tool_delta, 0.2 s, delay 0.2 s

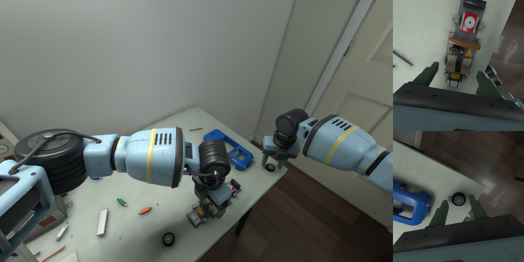R 290 546 416, -1 100 0, 98 1 -22, 49. L 39 526 257, 0 100 1, 61 1 -79, 90. Base. Head 0 42. Camera 575, 0 67 74, 100 0 0

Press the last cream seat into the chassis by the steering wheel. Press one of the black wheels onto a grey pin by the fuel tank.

R500500513500500500500 L500500533500500500500 B500500500
